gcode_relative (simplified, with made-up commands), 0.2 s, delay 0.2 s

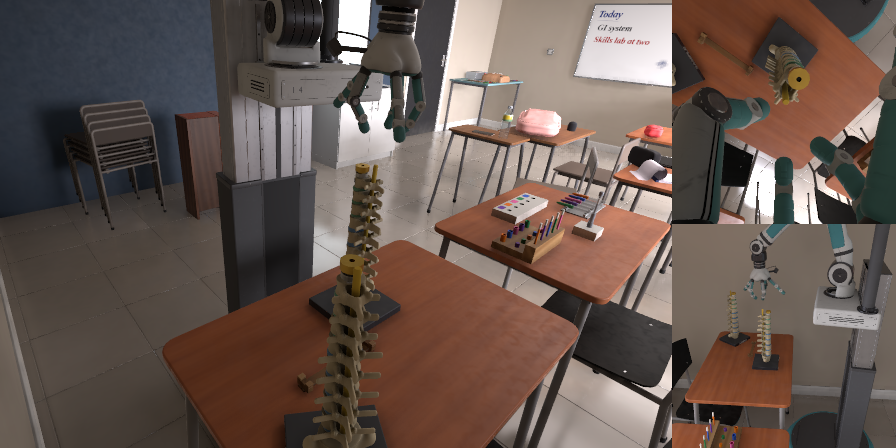R 456 -45 424, -5 -1 -100, 19 98 -2, 50, tips 0 -33 147, 112 -36 130, 19 27 146, -20 27 146, -113 -36 130. Base. Camera 985 -530 574, -72 54 -44, 58 81 5

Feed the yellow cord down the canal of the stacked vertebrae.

G91 G1 X-6.3 Y12.4 Z1.7
